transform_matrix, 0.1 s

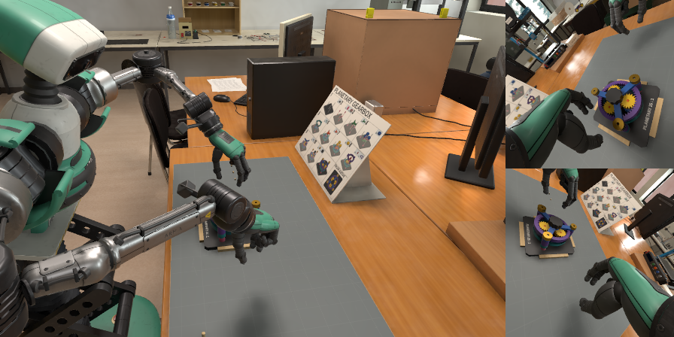R 500 -230 862, 0 1 -100, 70 71 1, 33, tips 14 23 124, 24 71 125, 7 71 125, -10 40 66, -22 39 59. L 493 79 861, 1 0 -100, -80 60 -1, 52, tips 16 -13 124, 23 -83 126, 6 -77 125, -10 -41 62, -22 -39 57. Base. Camera 401 -784 1377, 16 86 -49, 98 -17 2
right matrix: -0.709 0.705 0.001 0.500 0.705 0.709 0.007 -0.230 0.004 0.005 -1.000 0.862; gripper: 0.033; thumb: 0.014 0.023 0.124; index: 0.024 0.071 0.125; middle: 0.007 0.071 0.125; ring: -0.010 0.040 0.066; little: -0.022 0.039 0.059
left matrix: -0.601 -0.799 0.008 0.493 -0.799 0.601 -0.001 0.079 -0.004 -0.007 -1.000 0.861; gripper: 0.052; thumb: 0.016 -0.013 0.124; index: 0.023 -0.083 0.126; middle: 0.006 -0.077 0.125; ring: -0.010 -0.041 0.062; little: -0.022 -0.039 0.057
base: 0.000 0.000 0.000

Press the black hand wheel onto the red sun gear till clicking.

right matrix: -0.709 0.705 0.000 0.500 0.705 0.709 0.006 -0.231 0.005 0.004 -1.000 0.861; middle: 0.006 0.071 0.125; ring: -0.010 0.040 0.065; little: -0.021 0.039 0.060
left matrix: -0.601 -0.799 0.005 0.491 -0.799 0.601 0.003 0.123 -0.006 -0.003 -1.000 0.868; gripper: 0.050; thumb: 0.016 -0.014 0.124; index: 0.024 -0.080 0.125; middle: 0.006 -0.078 0.125; ring: -0.010 -0.040 0.064; little: -0.022 -0.039 0.059
